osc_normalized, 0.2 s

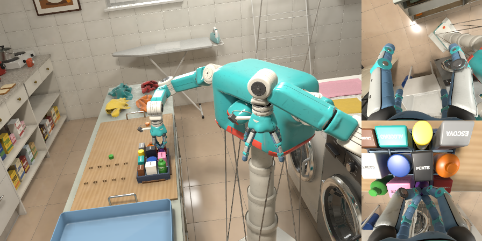R 353 -348 122, 2 -2 -100, -97 -25 -2, 6, tips 0 -10 123, 10 0 123, 0 10 122, -9 0 122. L 325 322 422, 0 0 -100, 0 -100 0, 126, tips 0 73 123, 73 0 123, 0 -73 123, -73 0 123. Base. Camera 935 913 996, -44 -76 -47, -83 55 -12

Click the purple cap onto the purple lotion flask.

[0.000, -0.006, -0.008, 0.000, 0.000, 0.000, 0.89, 0.000, 0.000, 0.000, 0.000, 0.000, 0.000, 0.000, 0.000, 0.000, 0.000, 0.000, 0.000, 0.000, 0.000, 0.000, 0.000, 0.000, 0.000, -1.00, 0.000, 0.000, 0.000, 0.000, 0.000, 0.000, 0.000, 0.000, 0.000, 0.000, 0.000, 0.000, 0.000, 0.000, 0.000]
